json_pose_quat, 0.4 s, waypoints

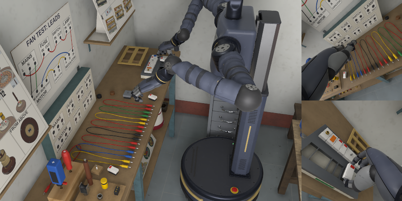R 420 -274 869, 7 -17 -98, 99 -6 9, 25, tips 15 20 124, 15 75 126, 6 45 63, -10 42 56, -22 42 51. L 380 390 1069, 0 0 -100, -100 0 0, 0, tips 64 -96 80, 23 -80 105, 5 -84 111, -13 -78 106, -31 -69 91. Base. Camera 137 1464 1947, 17 -76 -63, -98 -19 -3
{"right": {"position": [0.420, -0.274, 0.869], "rotation": [0.089, 0.727, 0.680, -0.033], "gripper": 0.025, "thumb": [0.015, 0.020, 0.124], "index": [0.015, 0.075, 0.126], "middle": [0.006, 0.045, 0.063], "ring": [-0.010, 0.042, 0.056], "little": [-0.022, 0.042, 0.051]}, "left": {"position": [0.380, 0.390, 1.069], "rotation": [0.000, -0.707, 0.707, 0.000], "gripper": 0.000, "thumb": [0.064, -0.096, 0.080], "index": [0.023, -0.080, 0.105], "middle": [0.005, -0.084, 0.111], "ring": [-0.013, -0.078, 0.106], "little": [-0.031, -0.069, 0.091]}, "base": [0.000, 0.000, 0.000]}

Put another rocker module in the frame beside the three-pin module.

{"right": {"position": [0.421, -0.277, 0.866], "rotation": [0.090, 0.712, 0.695, -0.032], "gripper": 0.009, "thumb": [0.016, 0.034, 0.122], "index": [0.017, 0.062, 0.123], "ring": [-0.010, 0.041, 0.057], "little": [-0.022, 0.042, 0.050]}, "left": {"thumb": [0.065, -0.096, 0.079], "index": [0.023, -0.081, 0.105]}}
